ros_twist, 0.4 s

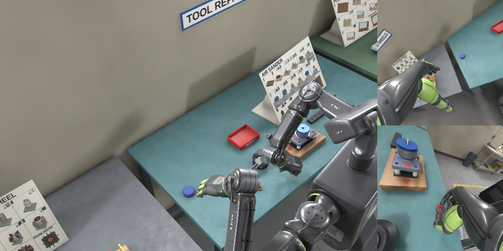R 329 -148 897, 16 -13 -98, -64 -77 0, 11, tips 18 28 107, 18 64 108, 6 44 64, -10 41 57, -22 41 52. L 291 342 1248, 0 0 -100, -100 0 0, 96, tips 15 12 123, 21 -106 124, 4 -106 125, -13 -107 122, -28 -104 102. Base. Camera -199 862 2266, 55 -47 -69, -72 -69 -10

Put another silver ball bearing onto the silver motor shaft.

right_twist: {linear: {x: 0.043, y: -0.138, z: 0.136}, angular: {x: 0.00, y: 0.00, z: 0.00}}
right_gripper: {position: 0.000}
right_thumb: {thumb_x: 0.000, thumb_y: 0.000, thumb_z: 0.000}
right_index: {index_x: 0.000, index_y: 0.000, index_z: 0.000}
right_middle: {middle_x: 0.000, middle_y: 0.003, middle_z: -0.002}
right_ring: {ring_x: -0.001, ring_y: 0.004, ring_z: -0.004}
right_little: {little_x: -0.001, little_y: 0.003, little_z: -0.003}
left_twist: {linear: {x: 0.000, y: 0.000, z: 0.000}, angular: {x: 0.00, y: 0.00, z: 0.00}}
left_gripper: {position: 0.096}
left_thumb: {thumb_x: 0.000, thumb_y: 0.000, thumb_z: 0.000}
left_index: {index_x: 0.000, index_y: 0.000, index_z: 0.000}
left_middle: {middle_x: 0.000, middle_y: 0.000, middle_z: 0.000}
left_ring: {ring_x: 0.000, ring_y: 0.000, ring_z: 0.000}
left_little: {little_x: 0.000, little_y: 0.000, little_z: 0.000}
cmd_vel: {linear: {x: 0.000, y: 0.000}, angular: {z: 0.000}}
